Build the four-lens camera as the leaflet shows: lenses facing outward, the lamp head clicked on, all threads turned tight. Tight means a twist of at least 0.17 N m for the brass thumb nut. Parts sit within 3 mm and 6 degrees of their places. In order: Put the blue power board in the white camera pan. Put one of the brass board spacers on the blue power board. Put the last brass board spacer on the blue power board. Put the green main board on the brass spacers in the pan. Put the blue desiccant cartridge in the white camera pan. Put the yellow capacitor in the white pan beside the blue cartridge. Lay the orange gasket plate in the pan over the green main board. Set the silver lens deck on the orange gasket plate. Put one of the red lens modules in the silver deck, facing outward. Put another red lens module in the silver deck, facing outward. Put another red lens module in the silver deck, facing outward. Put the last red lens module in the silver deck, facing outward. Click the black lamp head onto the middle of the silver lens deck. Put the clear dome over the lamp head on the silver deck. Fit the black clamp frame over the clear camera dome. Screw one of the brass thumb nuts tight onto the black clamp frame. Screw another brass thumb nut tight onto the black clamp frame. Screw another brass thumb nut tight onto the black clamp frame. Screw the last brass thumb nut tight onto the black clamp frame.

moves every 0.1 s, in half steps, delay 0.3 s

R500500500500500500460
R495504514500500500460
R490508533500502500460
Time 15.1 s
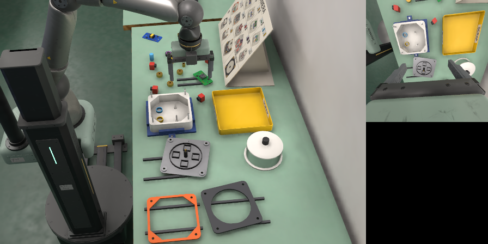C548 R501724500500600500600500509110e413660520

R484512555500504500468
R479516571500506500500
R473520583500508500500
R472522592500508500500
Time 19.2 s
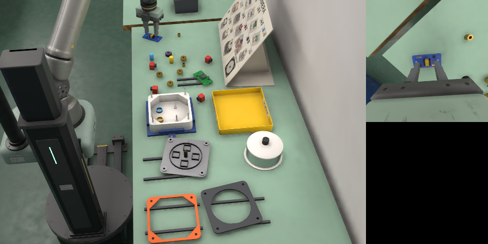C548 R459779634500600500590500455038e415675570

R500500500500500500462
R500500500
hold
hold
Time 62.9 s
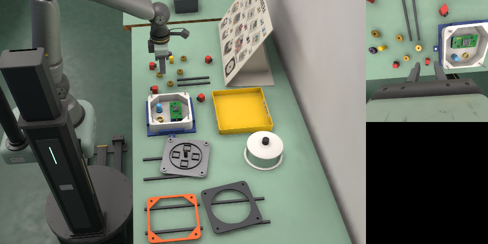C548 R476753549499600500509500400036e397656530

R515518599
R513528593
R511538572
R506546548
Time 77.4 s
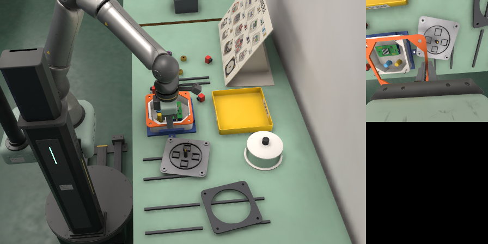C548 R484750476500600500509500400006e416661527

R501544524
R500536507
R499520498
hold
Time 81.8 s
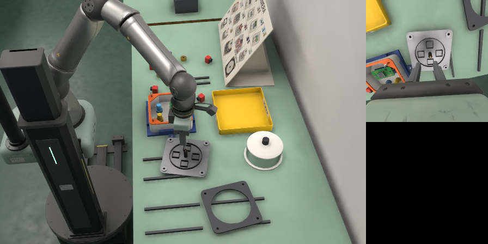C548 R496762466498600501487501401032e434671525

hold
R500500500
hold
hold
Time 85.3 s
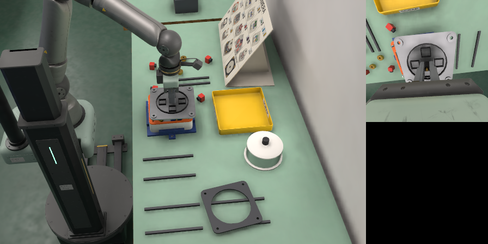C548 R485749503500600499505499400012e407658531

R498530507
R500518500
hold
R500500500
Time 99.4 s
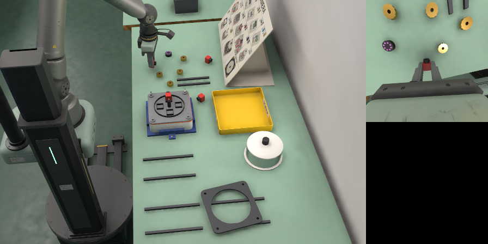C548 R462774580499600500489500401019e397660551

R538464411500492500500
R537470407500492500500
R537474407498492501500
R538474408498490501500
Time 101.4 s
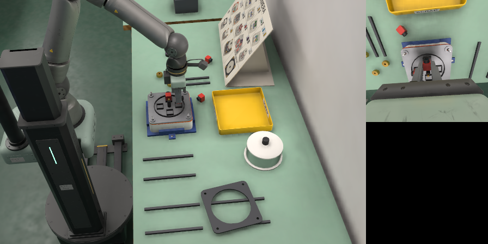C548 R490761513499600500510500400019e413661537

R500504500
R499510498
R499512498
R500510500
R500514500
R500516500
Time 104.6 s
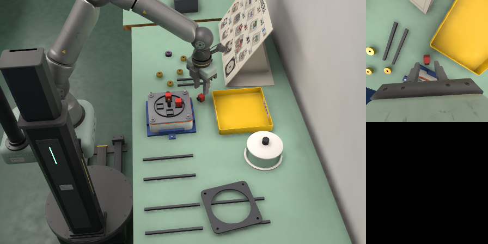C548 R511769533500600500566500425038e430671544

R500514500
R500530500500502500500
R500538500
R498536501500502500500
R498528501
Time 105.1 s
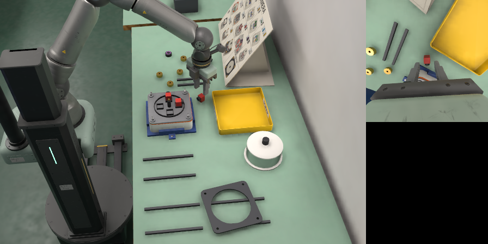C548 R511770533500600501566500425038e430672545

R500520500
R500510500
hold
hold
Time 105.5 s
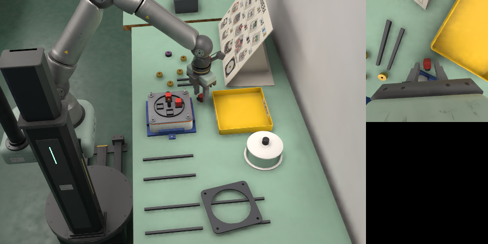C548 R511777533500600500564501424038e433674546

R500500500499500498462
hold
R500500500
hold
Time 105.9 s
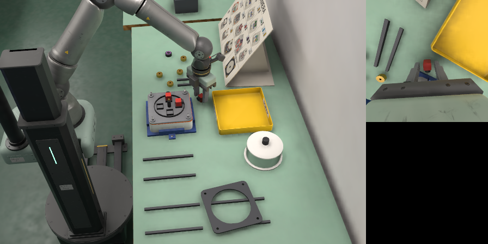C548 R511779533500600500565501424038e434674546

hold
hold
R500480500501502502500e494498505
R500458500501504502500
R497438500498508501500
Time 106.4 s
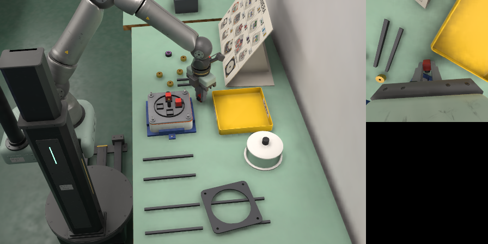C548 R511779533501600500564500424019e433674546

R494428495500514503500
R484418492500520503500
R474414485498524504500
R456420475498528507500
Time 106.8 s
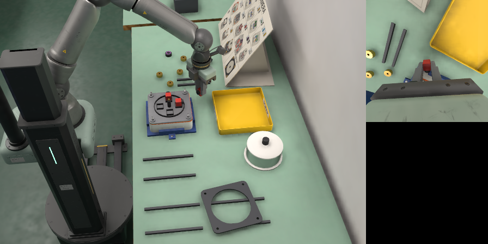C548 R510768533499600500561500421019e430672546

R442434466498530507500
R427456460499530506500
R418478454498530507500
R415494451498530507500
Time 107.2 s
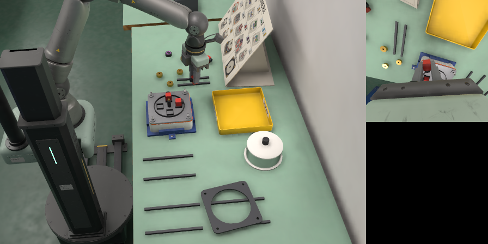C548 R503751528496600499544501410019e421666543

R417504453496528505500
R422518456496524505500
R434530462498518504500
R459542476500510503500
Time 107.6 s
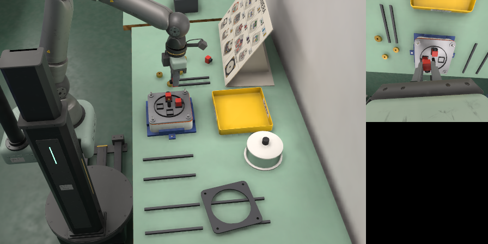C548 R485746518492600499522501402019e407659535

R483550490498504501500
R497546500498502501500
R500532500
R502516499
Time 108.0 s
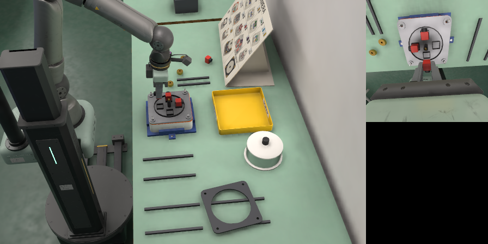C548 R473754511490599499511500401019e399656529

R500506500
hold
R501500502
hold
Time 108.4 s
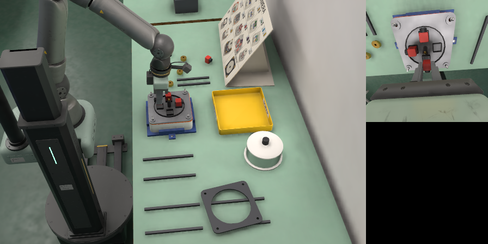C548 R473760511489599499510500401019e403657532

hold
R500504500
R501510502
R501512502
R500512500
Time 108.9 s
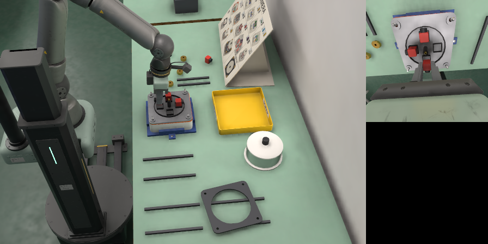C548 R473760511489599499510500401019e403657532

R499514498
R500514500
R500510500
hold
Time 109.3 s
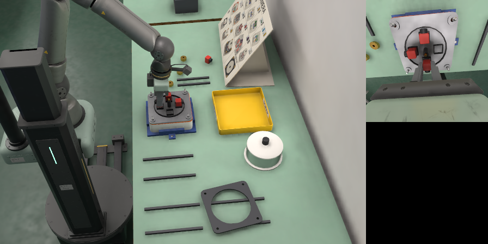C548 R473763511489599499510500401019e405658533

hold
R500500500
R500490500
R498484501
R500484500
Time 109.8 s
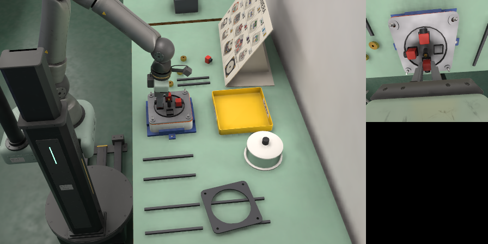C548 R473763511489599499510500401019e406658533

R500490500
R500494500
hold
hold
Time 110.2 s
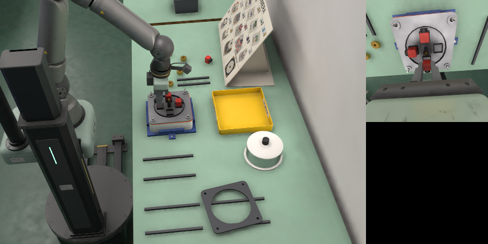C548 R473761511490599499510500401019e404657532

hold
R500506500
R499512498500502500500
R500512500
R500510500
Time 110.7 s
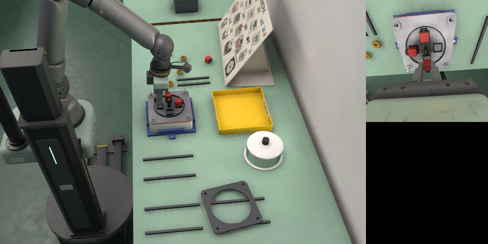C548 R473760511489599499510500401019e403657532

R500514500
R500516500
R500510500
hold
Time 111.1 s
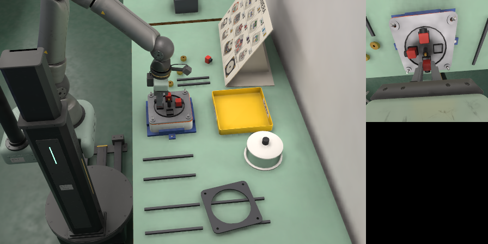C548 R473762511489599499509500400019e405658533

R500510500499500498500
hold
hold
R500500500
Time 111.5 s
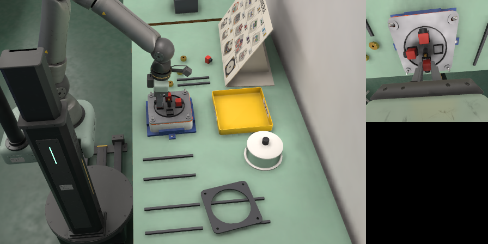C548 R473763511489599499509500400019e406658533

R500490500
R499484498
R500484500
R500490503
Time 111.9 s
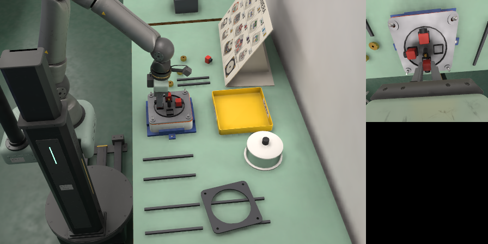C548 R473763511490599499509500400019e405658533

hold
R500498500
hold
hold
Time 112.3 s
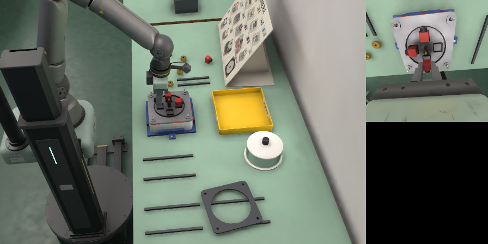C548 R473760511490599499509500400019e403657532

hold
R499506498
R498510497
R499512498
R500512500
R500514500
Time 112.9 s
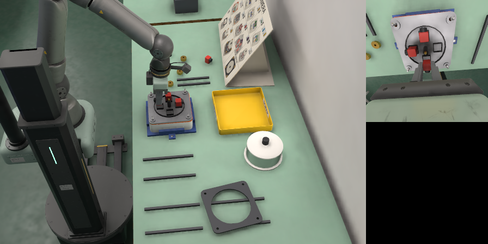C548 R473761511490599499509500400019e403657532

R500514500
R500510500
hold
hold
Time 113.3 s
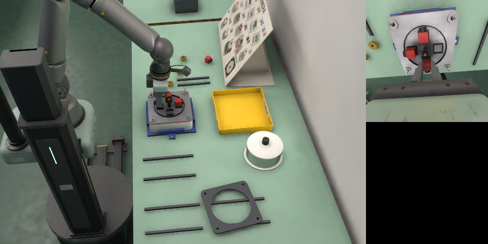C548 R473763511490599499509500400019e405658533

R500500500
R500492500
R500484500
R500482500
R500490500
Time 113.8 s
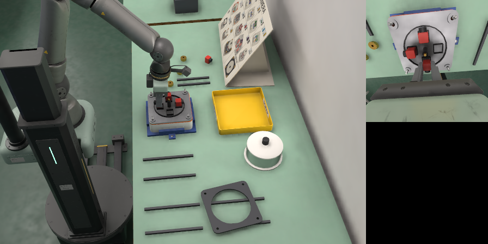C548 R473763511489599499509500400019e405658533

R500496500
hold
hold
hold
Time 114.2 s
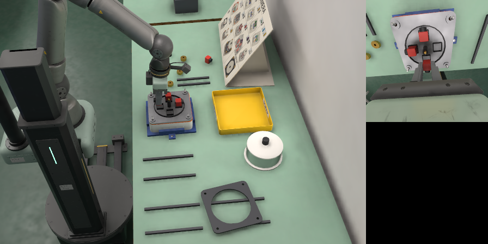C548 R473760511490599499509500400019e403657531

R503506500500498500500
R503510500
R503512500
R500512500
R500514500
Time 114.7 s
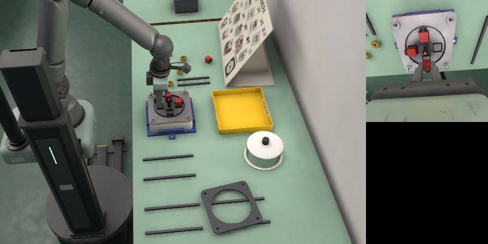C548 R473761511490599499510500401019e403657532

R500514500
R500510500
hold
hold
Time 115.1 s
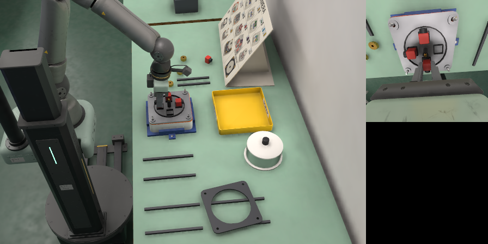C548 R473763511490599499510500401019e405658533

R500500500
R500492500
R500484500
R502482499
R500490500
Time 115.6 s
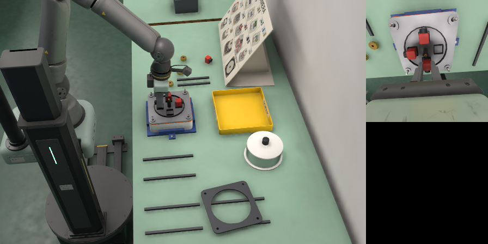C548 R473763511490599499510500401019e405658533

R500496500
hold
hold
hold
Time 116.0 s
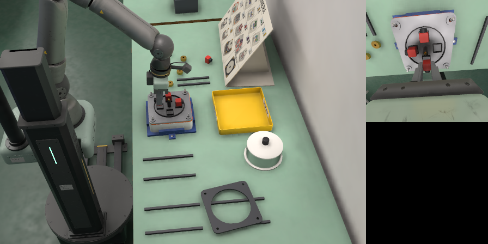C548 R473760511490599499510500401019e403657532

R500504503
R498510504
R498512501
R500512500
R500514500
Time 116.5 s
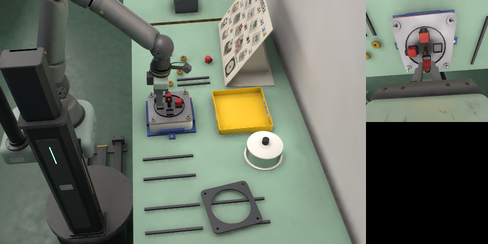C548 R473761511490599499510500401019e404657532

R500514500
R500510500
hold
hold
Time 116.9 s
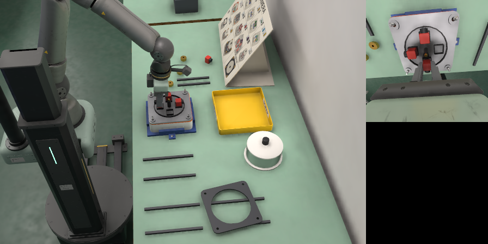C548 R473763511490599499510500401019e405658533

R500500500
R500490500
R500484500
R500484500
R500490500
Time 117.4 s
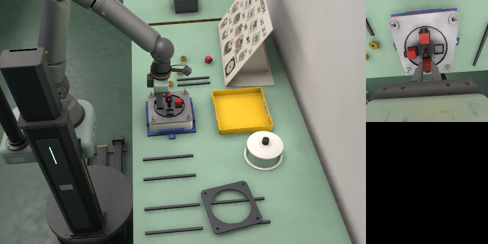C548 R473763511489599499510500401019e405658533

hold
R500498500
hold
hold
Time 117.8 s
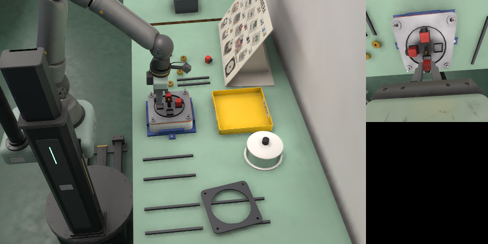C548 R473760511490599499510500401019e403657532

hold
R499506498
R499512496
R500512497
R500510500
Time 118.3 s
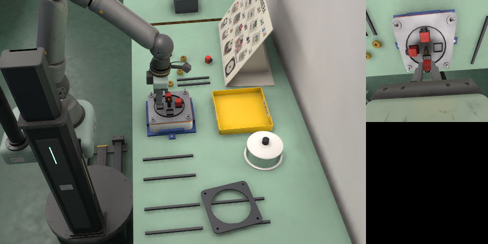C548 R473760511490599499510500401019e403657532

R500514500
R500516500
R500510500
hold
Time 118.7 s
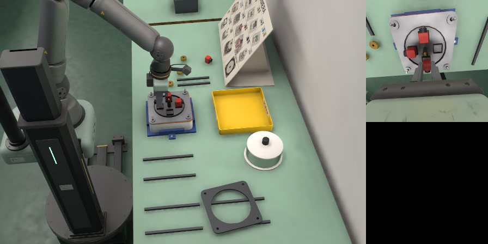C548 R473763511490599499510500401019e405658533

hold
R500500500
R500492500
R499484498
R500482500
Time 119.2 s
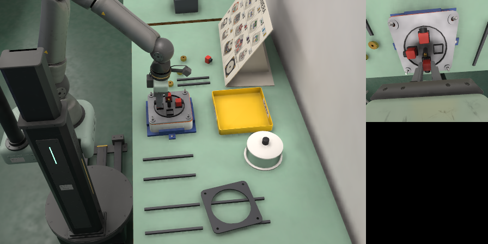C548 R473763511489599499510500401019e405658533

hold
R500496500
hold
hold
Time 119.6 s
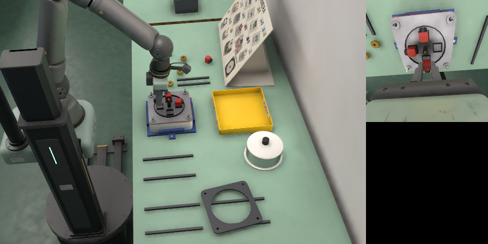C548 R473761511490599499510500401019e403657532

hold
R500504500
R502510499
R502512499
R500512500
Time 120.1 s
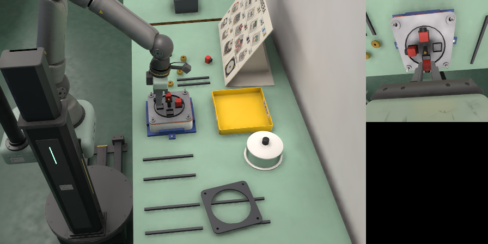C548 R473760511490599499510500401019e403657531

R498514501
R500514500
R500510497
hold
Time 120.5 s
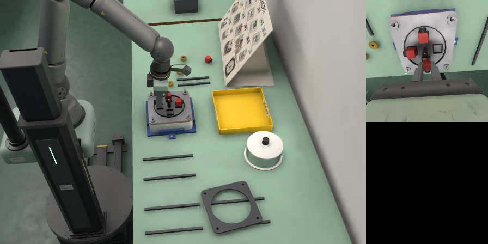C548 R473763511490599499510500401019e405658533

hold
R499500498
R499490498
R500484497
R503484500
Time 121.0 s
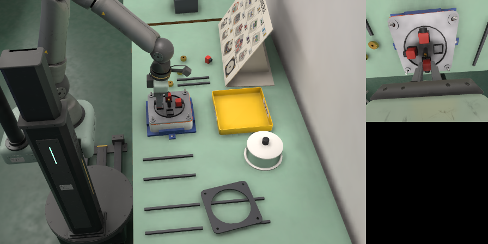C548 R473763511489599499510500401019e405658533

R501490502
R498494501
hold
hold
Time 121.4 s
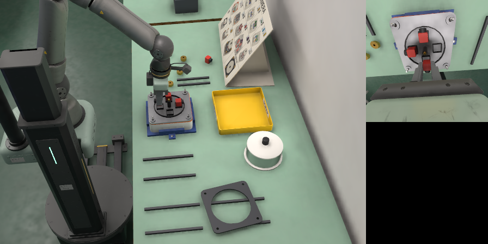C548 R473761511490599499510500401019e403657532

hold
R501502502500500490500
R502504503501502482500
R501502502504502485500
R503500500502500493500
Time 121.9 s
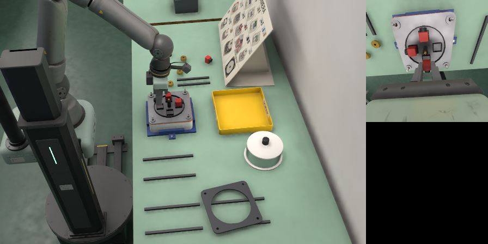C548 R473760511490599499510500401019e403657531

R500500500
hold
hold
hold
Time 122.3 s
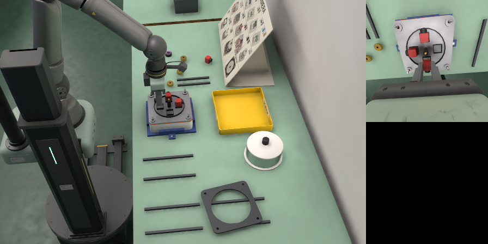C548 R473761511500600500509500400019e398655528

R500504500
R500510500
R500512500
R500510500
R500514500
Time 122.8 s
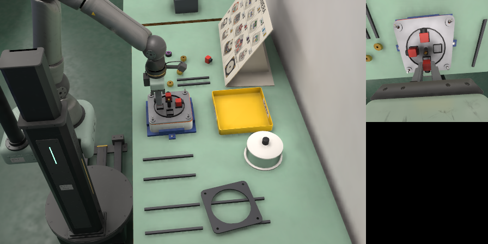C548 R473761511500600500510500400019e398655528

R499516498
R499510498
hold
hold
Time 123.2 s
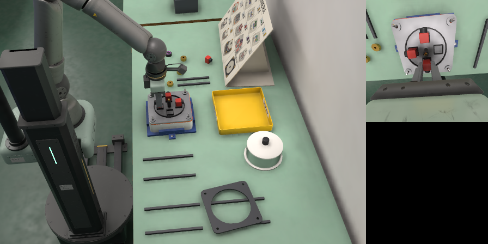C548 R473764511500600500510500400019e400656529

R500502500500498500510
R500502500500498500508
hold
hold
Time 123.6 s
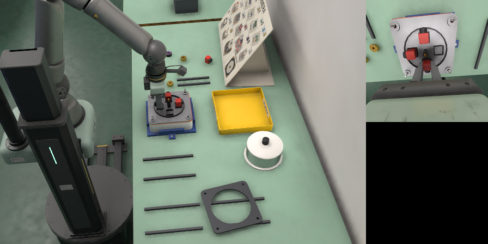C548 R473765511500600500510500400019e400656529

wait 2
R500476500
R502452503500502500500
R510438517500508500500
R522436539500512500511
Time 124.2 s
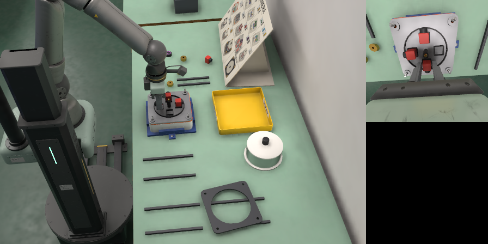C548 R473765511500600500510500401027e400656529

R537450562500516500500
R549470581500520500500
R556488591498524501500
R556498591500526500500
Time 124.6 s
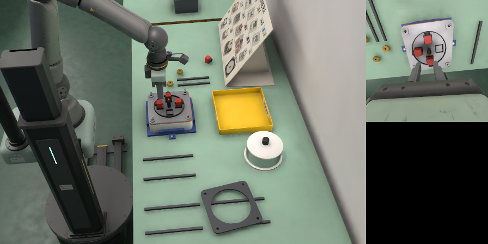C548 R476753515500600500505500400038e395655526

R557506592500528500500
R554510592502528499500
R554514592502528499500e546534571
R555514589500530500500
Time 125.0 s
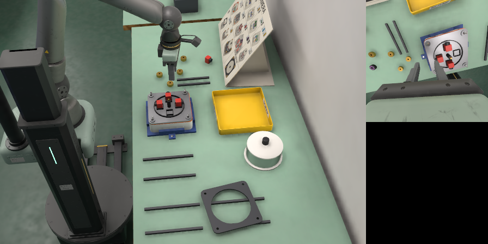C548 R487749534500600499488499401038e403658537

R556514591500530500500
R556514591502528499500
R556516591500528497500
R555520589499526498500
